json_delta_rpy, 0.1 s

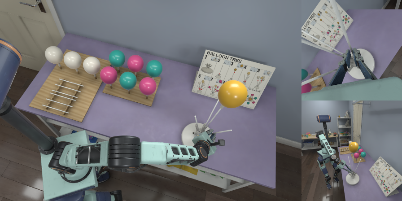R 706 -45 208, 65 40 -65, 27 -92 -29, 12. Base. Camera 244 -297 1225, 19 45 -87, 95 -31 5

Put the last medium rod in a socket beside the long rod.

{"arm": {"grip": 0.12}}
